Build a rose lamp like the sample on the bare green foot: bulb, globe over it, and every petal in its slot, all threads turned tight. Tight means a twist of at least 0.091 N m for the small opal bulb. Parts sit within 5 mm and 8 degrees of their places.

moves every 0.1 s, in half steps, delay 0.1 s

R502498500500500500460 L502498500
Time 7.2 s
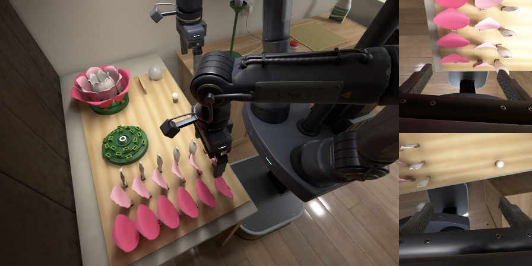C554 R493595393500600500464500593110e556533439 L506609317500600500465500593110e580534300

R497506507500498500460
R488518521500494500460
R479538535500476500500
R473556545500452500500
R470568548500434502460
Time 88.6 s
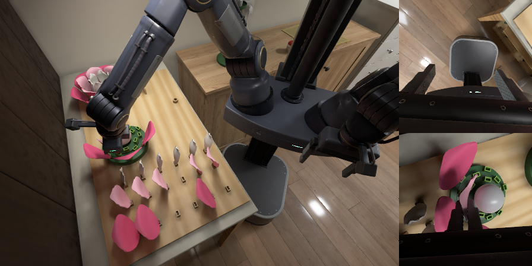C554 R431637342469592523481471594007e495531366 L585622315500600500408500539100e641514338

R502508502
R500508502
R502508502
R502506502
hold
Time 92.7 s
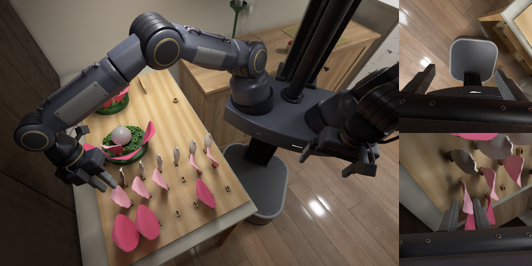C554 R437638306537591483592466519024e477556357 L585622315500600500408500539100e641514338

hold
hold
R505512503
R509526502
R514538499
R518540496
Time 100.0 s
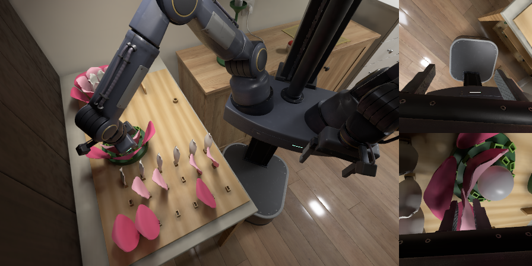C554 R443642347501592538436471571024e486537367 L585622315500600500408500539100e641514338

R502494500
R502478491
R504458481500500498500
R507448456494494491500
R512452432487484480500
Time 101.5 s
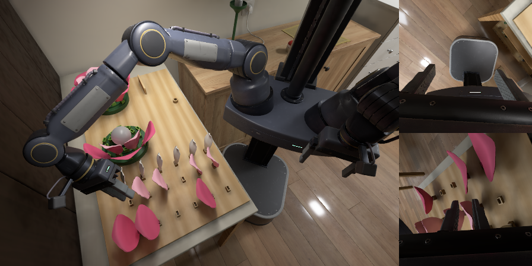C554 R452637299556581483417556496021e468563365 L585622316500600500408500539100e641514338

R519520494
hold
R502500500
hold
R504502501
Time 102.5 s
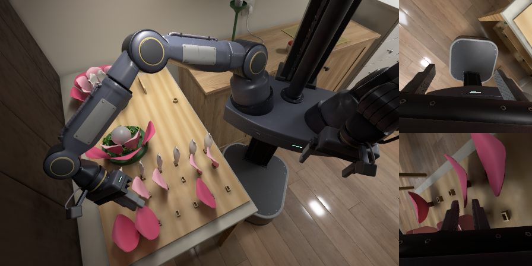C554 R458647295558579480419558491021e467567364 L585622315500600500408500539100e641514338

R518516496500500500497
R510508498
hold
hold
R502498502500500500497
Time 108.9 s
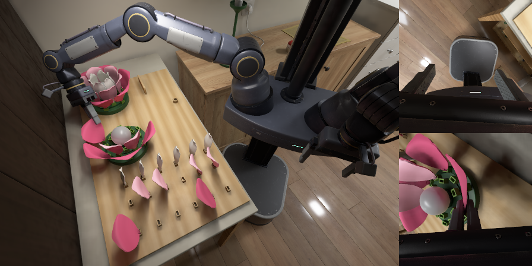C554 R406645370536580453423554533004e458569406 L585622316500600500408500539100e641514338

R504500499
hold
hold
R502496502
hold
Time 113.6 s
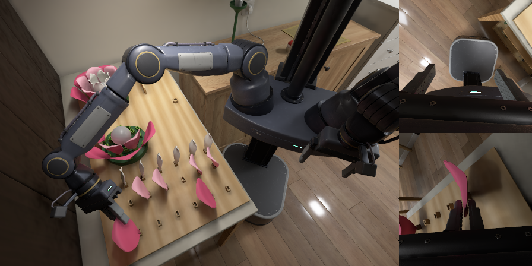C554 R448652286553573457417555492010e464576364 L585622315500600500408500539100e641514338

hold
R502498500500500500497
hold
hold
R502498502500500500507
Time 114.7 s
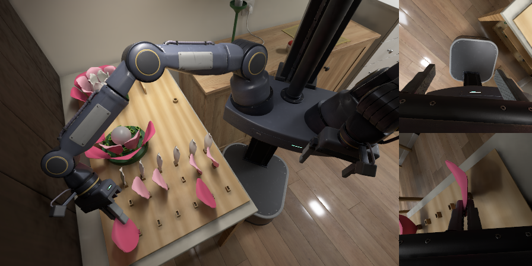C554 R448649286553573457417555491005e465574365 L585622315500600500408500539100e641514338

R500440508502504500500
R498422521504508501500
R493412551507518505500
R485416581510528506500
R480428603512538508500
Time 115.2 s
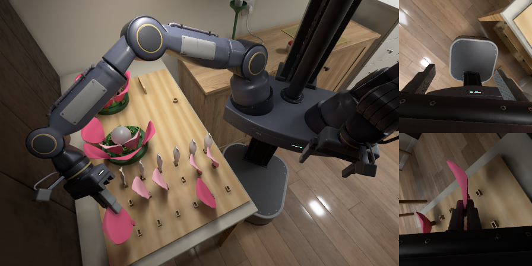C554 R447633291549575455416554499005e467560371 L585622315500600500408500539100e641514338

R478444613514546507500
R477458618512550508500
R475466618510552508500
R475468620508552507500
R474468623505552505500
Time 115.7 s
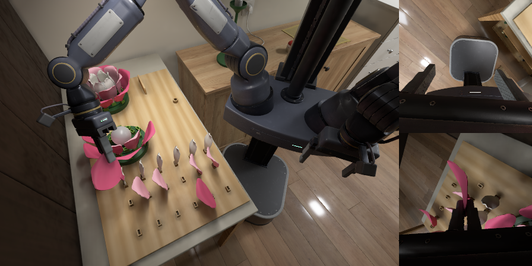C554 R440618320522582448421546540004e481533394 L585622316500600500408500539100e641514338

R474466623503554505500
R476466622501554506500
R476468622497552507500
R474472624493552508500
R475484626491552506500
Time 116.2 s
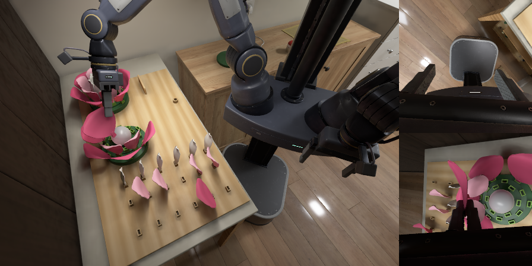C554 R432610353490583446448542574004e500520408 L585622316500600500408500539100e641514338

R474500624489552506500
R478536603487548507500
R482572576487542507500
R490604545491534504500
R495608515495522503500
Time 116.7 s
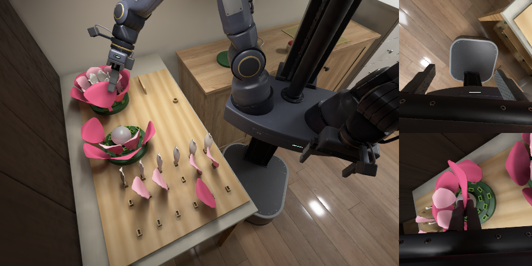C554 R426616382461576448482549585004e505518411 L585622316500600500408500539100e641514338

R500592502497512503500
R502566500
R502542502
R502524500
R502510500
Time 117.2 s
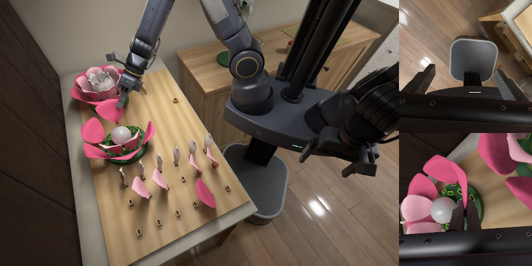C554 R425637384455574450491551585004e490526412 L585622316500600500408500539100e641514338

hold
hold
hold
hold
R504500499
R504506501498500500500e496506509
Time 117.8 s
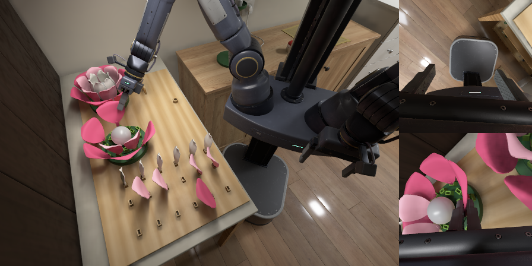C554 R425640384455574450491551585004e489527412 L585622316500600500408500539100e641514338

R504508501
R504508501
R504508499
R502508502
R502504500
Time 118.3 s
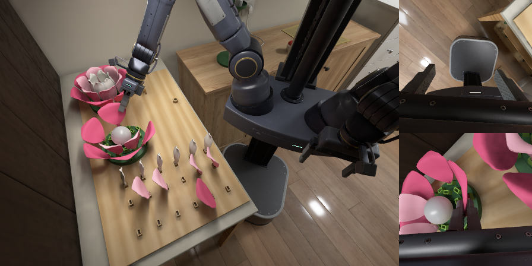C554 R425642384455574450491552585004e487529413 L585622316500600500408500539100e641514338

hold
hold
hold
R502504502
R502510502
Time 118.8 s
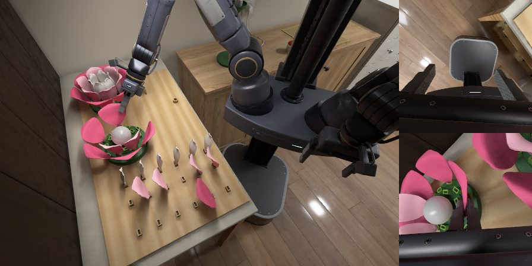C554 R425643384455574450491552585004e487529413 L585622316500600500408500539100e641514338

R502510502
R502508502500500500518
hold
hold
hold
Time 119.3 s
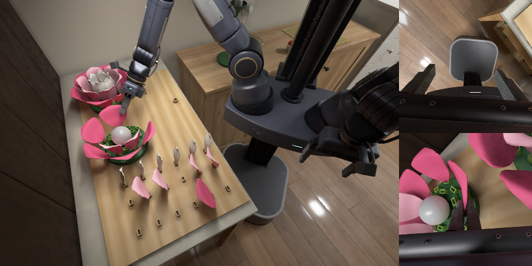C554 R425645384455574450491552585004e485531413 L585622316500600500408500539100e641514338

hold
hold
hold
hold
hold
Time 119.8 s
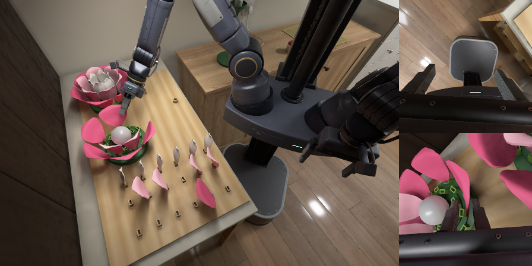C554 R425645384455574450491552585022e485531413 L585622316500600500408500539100e641514338

hold
R504494501
R512482510
R521466520
R534440525502498500500
R547422516506494501500
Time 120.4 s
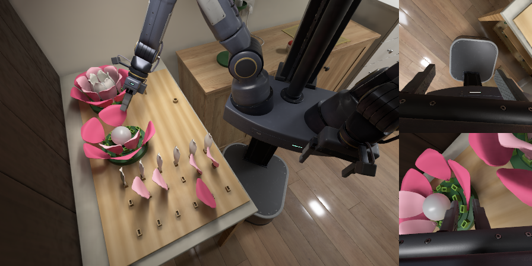C554 R428641386455574450491552585022e488528414 L585622316500600500408500539100e641514338

R564430474516484500500
R571458431529472500500
R559480425533466499500
R543494443529468500500
R535502455526470498500
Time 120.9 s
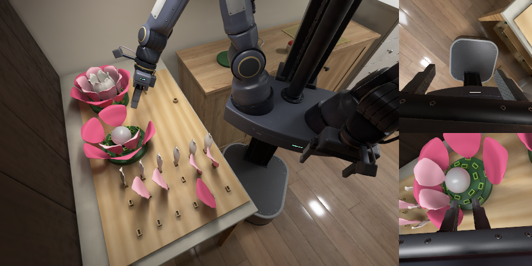C554 R443628376464583458472534590022e509516411 L585622315500600500408500539100e641514338

R535502455526468498500
R535502453526464496500
R538502449528462496500
R540504448529460494500
R544506441531452491500
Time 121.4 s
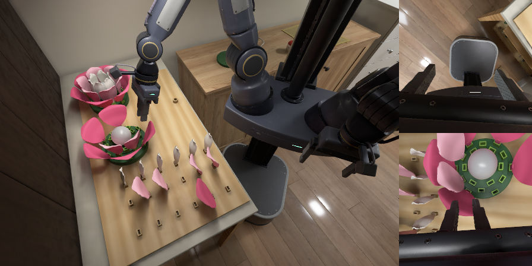C554 R452629362478593470444513582022e509516410 L585622315500600500408500539100e641514338

R555508426536438488500
R563506414537430482500
R565506412534428478500
R565506412529426473500
R566504412524426470500
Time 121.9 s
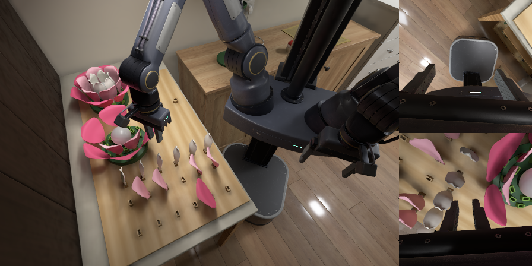C554 R466631344501600493411504546022e496522400 L585622315500600500408500539100e641514338

R566502412521426465500
R565502414516428462500
R567502414513430456500
R567502414508432453500
R566502410506436452500
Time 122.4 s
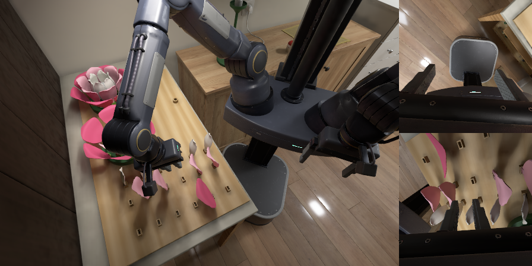C554 R484632317532592524410537478022e481539374 L585622315500600500408500539100e641514338

R569506403501442451500
R566518412499456459500
R562534429498472474500
R547542461499486486500
R533542493
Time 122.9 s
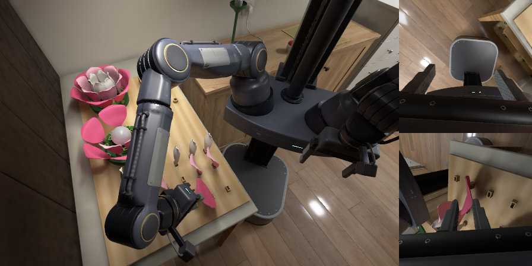C554 R501637295548577542444564447022e481565346 L585622315500600500408500539100e641514338

R516528509
R506512509
hold
hold
R500498502
hold
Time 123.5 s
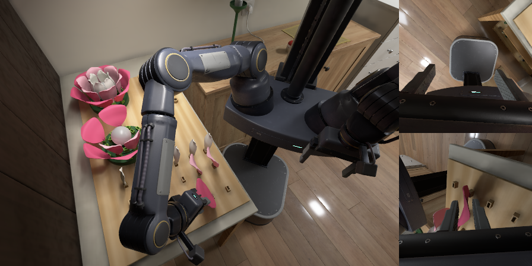C554 R504642296549577542445564447022e482568344 L585622315500600500408500539100e641514338

hold
R501498504
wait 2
R502500502
R506510507500502498500
R511522514500504498500
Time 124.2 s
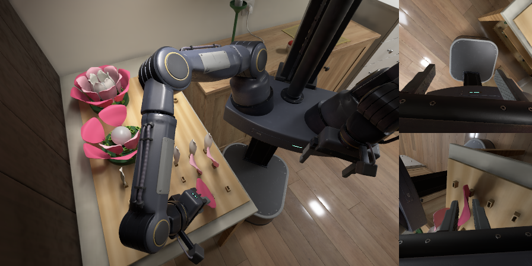C554 R504642296549577542445564447022e481568344 L585622315500600500408500539100e641514338

R518530518
R523534520
R520528516
R513518513500500500497
R508508507
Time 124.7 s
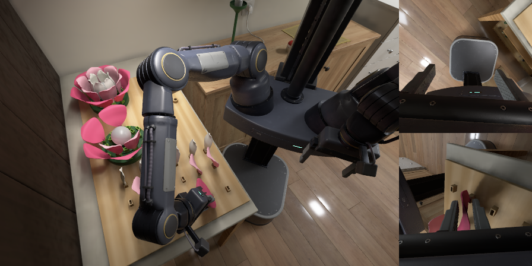C554 R509650300550576541445565448022e480569345 L585622315500600500408500539100e641514338

R503502503
R502500502500500500497
hold
R502498502500500500497
hold
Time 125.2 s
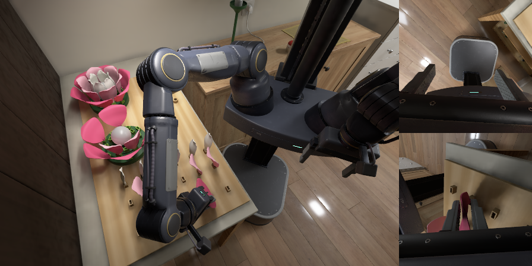C554 R509651300550576541445565448017e479569345 L585622315500600500408500539100e641514338

R500498502500500500497
R500498502
R500498502498500500497
hold
R500500500500500500500
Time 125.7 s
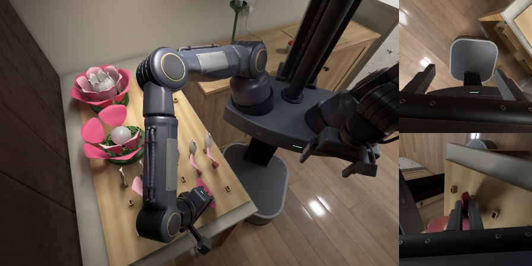C554 R509651301550576541445565448009e479569346 L585622315500600500408500539100e641514338

R500500500500500500497
hold
R500498502
R500488502
R500476502
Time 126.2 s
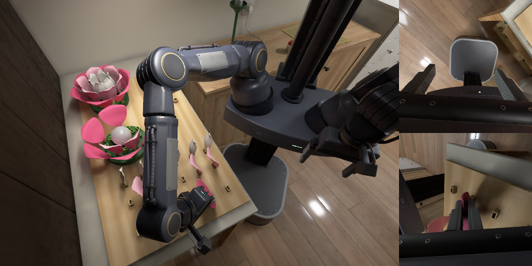C554 R510651301550576541445565448007e479569346 L585622315500600500408500539100e641514338

R498462500
R500458502500500500500
R497438505501504504500
R492418512502510508500
R476406532502524518500
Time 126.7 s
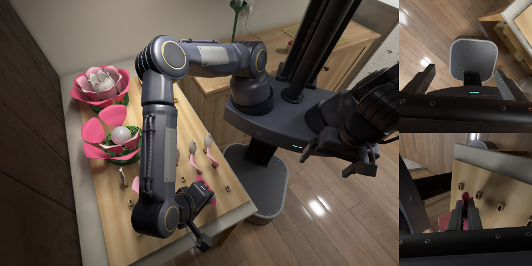C554 R509641301550577540443564448007e480563348 L585622315500600500408500539100e641514338

R459408554502540528500
R442426570503556534500
R434448580502566536500
R427466586500572537500
R427478586499574533500
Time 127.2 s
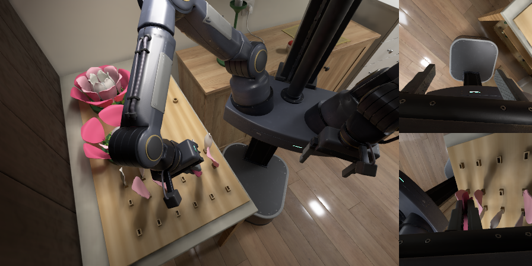C554 R497621315541588523413546480006e483537373 L585622316500600500408500539100e641514338

R423484589496578529500
R425488588493576524500
R427488588490576521500
R424488591487578517500
R424486591483580514500
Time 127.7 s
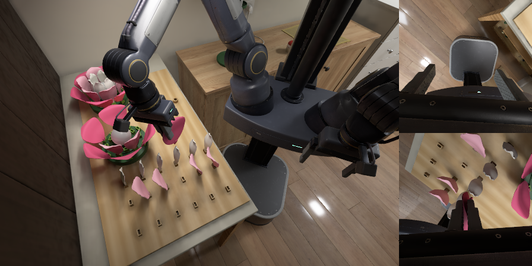C554 R476617338524597494413524543006e498521400 L585622315500600500408500539100e641514338

R425486588479578509500
R425484588479578505500
R424486591476578501500
R425490588472574496500
R424498591468574493500
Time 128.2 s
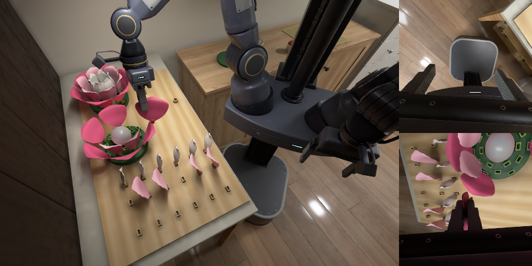C554 R457613359504595468455530584006e513515412 L585622315500600500408500539100e641514338

R427518586467568491500
R433542578469560488500
R454574553474546492500
R480598523482530494500
R497590503491516496500
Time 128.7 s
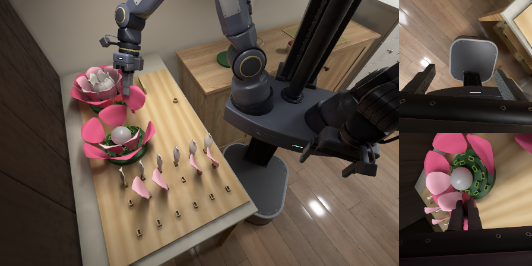C554 R438619382485583446514556582006e503519410 L585622316500600500408500539100e641514338

R502570500e446532508
R504544499
R504526501
R504510499
R502502500
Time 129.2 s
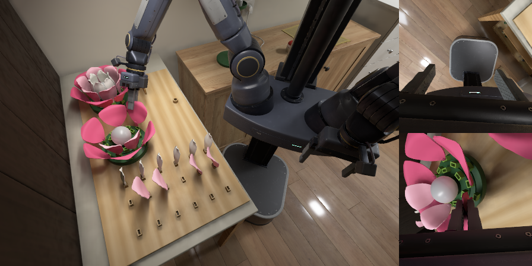C554 R437639383481580443523560576006e490526411 L585622316500600500408500539100e641514338

R502498500
hold
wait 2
R502498500
R503498497
hold
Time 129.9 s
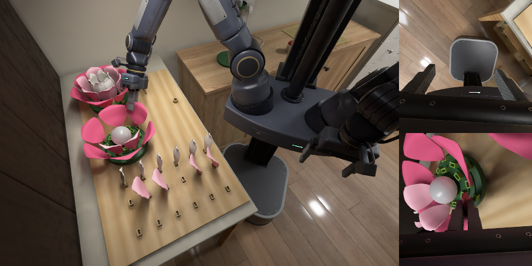C554 R436640383481580443523560576006e489527411 L585622316500600500408500539100e641514338

hold
hold
R502502502
R502506502
R502508502
R502508502
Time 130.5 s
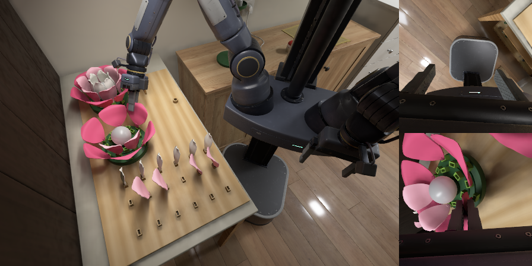C554 R437640383481580443523560576006e489527411 L585622316500600500408500539100e641514338

R502508502
R502508502
hold
hold
hold
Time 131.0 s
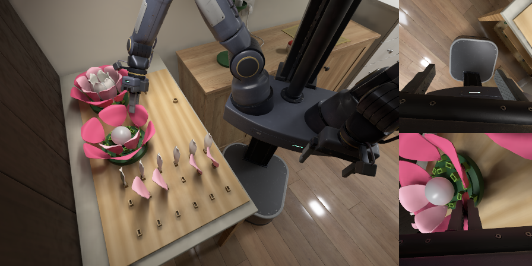C554 R437643383481580443523560576006e487528411 L585622316500600500408500539100e641514338

R502504502
R502510502
R502510500
R502506500500500500518
hold
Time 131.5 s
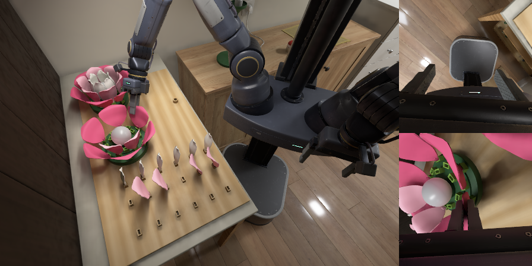C554 R437645383481580443523560576006e486529411 L585622316500600500408500539100e641514338

R502500502
hold
hold
hold
hold
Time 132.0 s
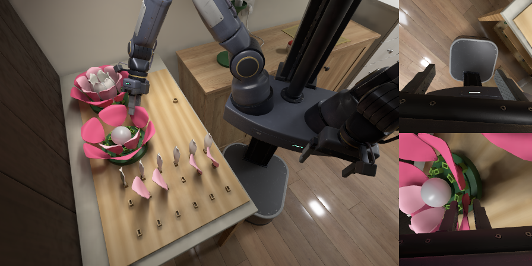C554 R437645383481580443523560576024e485530411 L585622316500600500408500539100e641514338

hold
hold
hold
R502494502
R506482511
R511466520
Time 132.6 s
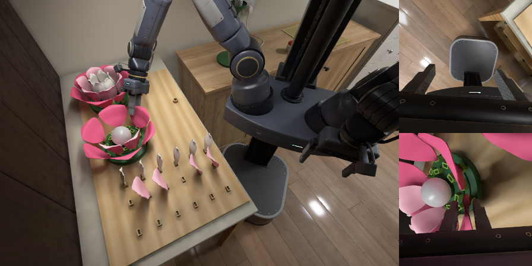C554 R437645383481580443523560576024e485530411 L585622316500600500408500539100e641514338

R516448515502496500500
R524438499502490502500
R531446456506470511500
R535460418510448518500
R535472406511434522500
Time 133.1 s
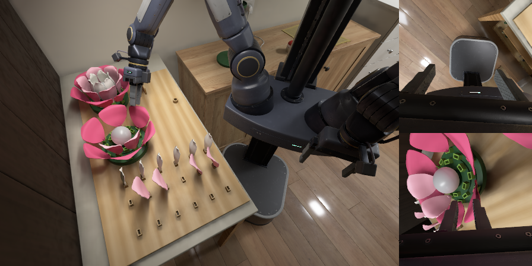C554 R441633382485581443513559580024e496522410 L585622316500600500408500539100e641514338

R534476411511426524500
R532476415508424525500
R532476415505426523500
R532478415503426522500
R534480415498424521500
